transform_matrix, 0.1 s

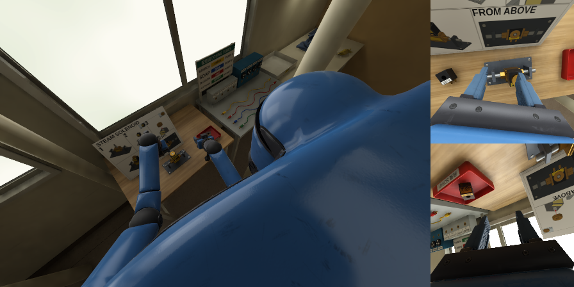R 503 -318 164, 78 -18 -60, 32 94 13, 52. L 578 -96 161, 25 -13 -96, -29 -96 5, 56. Base. Camera 80 -47 906, 38 -36 -85, -69 -72 0
right matrix: -0.540 0.321 0.778 0.503 0.295 0.938 -0.182 -0.318 -0.788 0.131 -0.601 0.164; gripper: 0.052
left matrix: 0.923 -0.291 0.252 0.578 -0.266 -0.955 -0.128 -0.096 0.278 0.051 -0.959 0.161; gripper: 0.056
base: 0.000 0.000 0.000

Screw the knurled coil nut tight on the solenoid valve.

right matrix: -0.540 0.321 0.778 0.502 0.295 0.938 -0.183 -0.318 -0.789 0.131 -0.601 0.164
left matrix: 0.862 -0.246 0.443 0.596 -0.172 -0.964 -0.202 -0.063 0.477 0.098 -0.873 0.169
